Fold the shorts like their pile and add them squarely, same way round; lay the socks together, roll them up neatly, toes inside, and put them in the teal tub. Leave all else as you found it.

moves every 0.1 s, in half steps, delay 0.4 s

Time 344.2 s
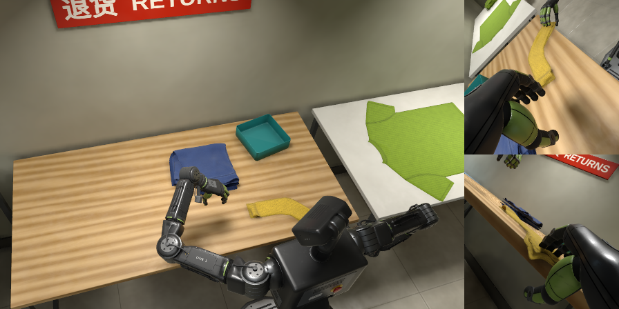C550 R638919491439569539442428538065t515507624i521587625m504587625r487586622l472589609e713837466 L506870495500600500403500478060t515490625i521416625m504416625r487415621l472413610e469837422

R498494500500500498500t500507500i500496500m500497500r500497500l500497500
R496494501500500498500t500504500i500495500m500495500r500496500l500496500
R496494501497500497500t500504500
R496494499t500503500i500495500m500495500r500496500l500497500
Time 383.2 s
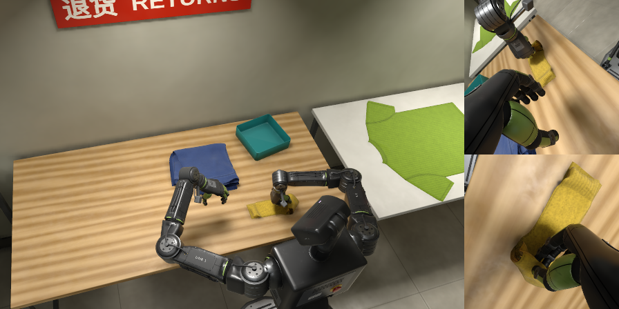C550 R594901519574565518433575503002t516540623i521557625m504557624r487553622l472554609e648842509 L505871495500600500403500478060t515490625i521416625m504416625r487415621l472413610e468837422

R487504499498490490500
R490504500498492492500
R490506500496494493500
R490506500497494495500
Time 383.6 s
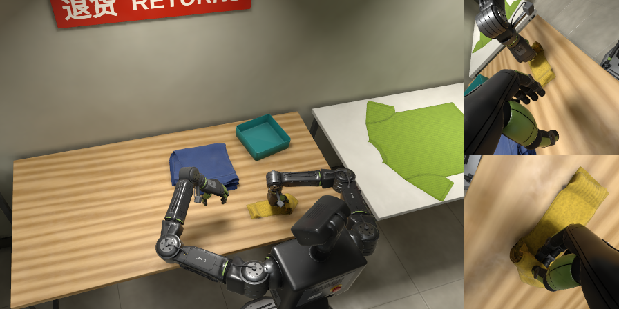C550 R591902520577559522440580496002t516540623i521557625m504557624r487553622l472554609e642842510 L505871495500600500403500478060t515490625i521416625m504416625r487415621l472413610e468837422

R489506498499496494500
R492506500499498494500
R492506500497498495500
R492506500497498497500
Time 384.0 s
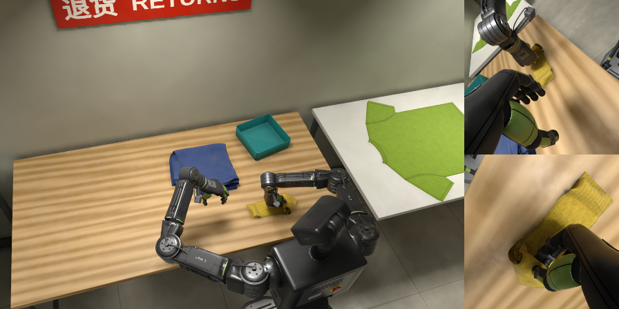C550 R588903520580555526446583491002t516540623i521557625m504557624r487553622l472554609e636843509 L505871495500600500403500478060t515490625i521416625m504416625r487415621l472413610e468837422

R489506498497500497500
R490508500495502497500
R492508500495502497500
hold
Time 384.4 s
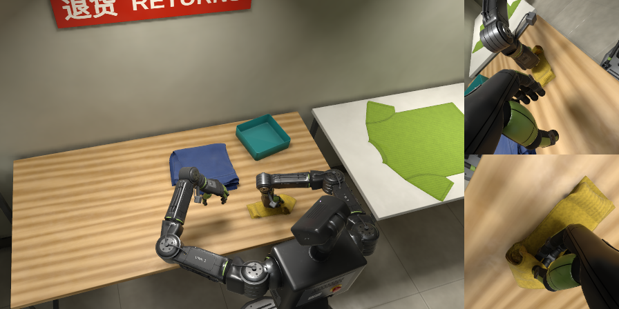C550 R585905520581552526450586488002t516540623i521557625m504557624r487553622l472554609e631843508 L505871495500600500403500478060t515490625i521416625m504416625r487415621l472413610e468837422

hold
hold
R502498498
hold
